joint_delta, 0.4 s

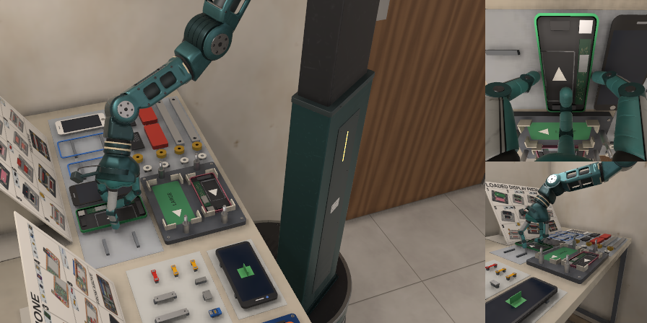R joints -76 29 46 35 -48 121, 155 490 24, 0 0 -100, 46 -89 0, 65, tips 0 -56 153, 48 28 153, 9 -5 134. Torso joints 825. Base. Camera -661 1200 1030, 43 -64 -63, -82 -58 3

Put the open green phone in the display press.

R500507473511517484501t500500500i501501500m500500500 B500500500
